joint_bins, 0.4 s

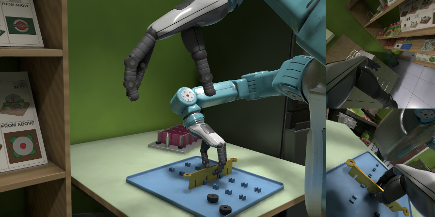R joints -48 71 50 116 115 -93 -105, 258 -408 43, -3 5 -100, -42 90 6, 18, tips 15 30 124, 21 63 125, 4 63 125. L joints 110 6 -57 90 57 -115 67, 542 5 337, -1 0 -100, -100 0 1, 96, tips 15 12 123, 21 -106 124, 4 -106 125. Torso joints 191. Base. Camera 708 470 400, -31 -93 -18, -95 31 3

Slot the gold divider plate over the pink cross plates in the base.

128 129 127 127 128 128 127 34 128 131 128 128 124 128 128 124 128 128 128 128 128 128 128 128 255 128 128 128 128 128 128 128 128 128 128 128 128 128
